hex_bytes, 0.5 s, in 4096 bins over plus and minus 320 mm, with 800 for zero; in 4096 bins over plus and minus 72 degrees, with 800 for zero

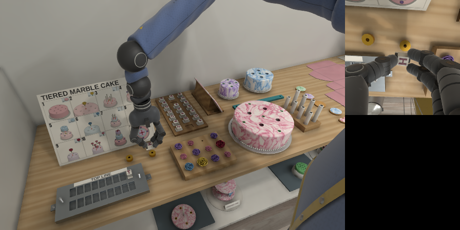R -114 617 584, 2 100 1, 94 -2 34, 16, tips 0 -20 176, 15 18 178, -15 19 178. Camera 1563, -2 64 77, 100 3 0

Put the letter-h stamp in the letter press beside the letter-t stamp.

74762C8017F381A1A5FE4800800800800800800800800800
